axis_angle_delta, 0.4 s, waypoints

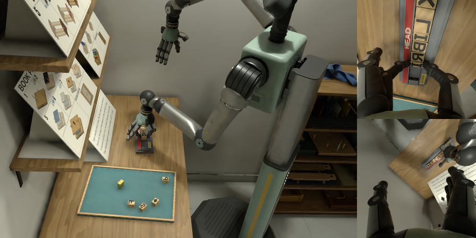R 545 1 426, 0 0 -100, 0 100 0, 126, tips 0 -75 145, 23 74 147, 0 74 147, -23 74 147. L 537 207 48, 4 3 -100, -72 -69 -5, 23, tips 0 22 144, 23 -78 145, 0 -19 146, -23 -84 143. Base. Camera -262 1307 1205, 38 -70 -61, -84 -54 9

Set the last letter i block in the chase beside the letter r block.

right position: 0.0 0.0 0.0; rotation: -0.10 0.99 -0.03 0.1
left position: 0.2 -0.2 0.1; gripper: 2.6; thumb: 0.0 0.2 0.0; index: 0.0 0.0 0.0; middle: 0.0 -0.2 0.0; ring: 0.0 -0.2 -0.1
